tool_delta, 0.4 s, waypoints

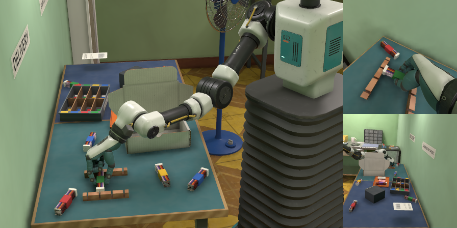R -221 859 1238, 1 95 -31, -99 -3 -12, 8, tips 15 30 124, 16 61 126, 6 44 66, -10 40 58, -21 40 53. Base. Camera 881, 0 46 89, 100 1 0

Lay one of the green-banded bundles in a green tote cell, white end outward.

R503501492500500500492t504534485i506465482m500501496r499502498l500501498 B500500500
